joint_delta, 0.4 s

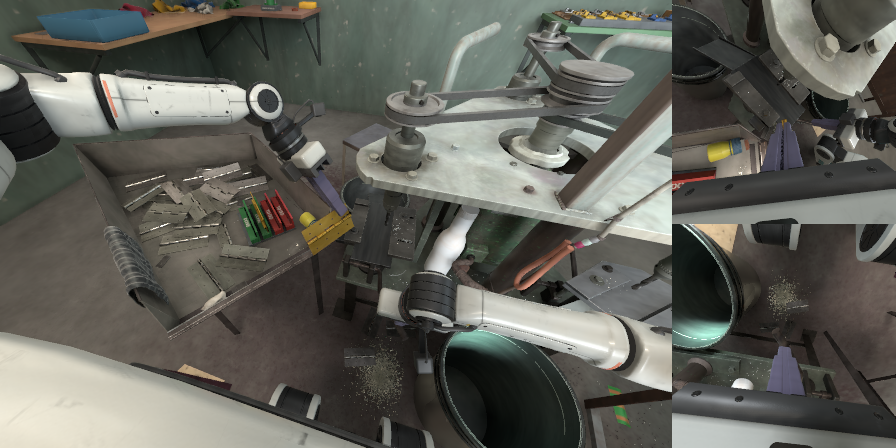R joints 59 28 -93 113 -136 85 88, 389 -74 505, 24 0 -97, 0 100 0, 0. L joints 101 41 -111 85 129 -57 -3, 528 114 696, 1 -55 -84, -54 -71 46, 1. Torso joints 113. Head 15 48. Camera 146 20 1080, 65 17 -74, 26 -97 0

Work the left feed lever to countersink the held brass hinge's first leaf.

R500500500501500500500501 L502476396636414815897499
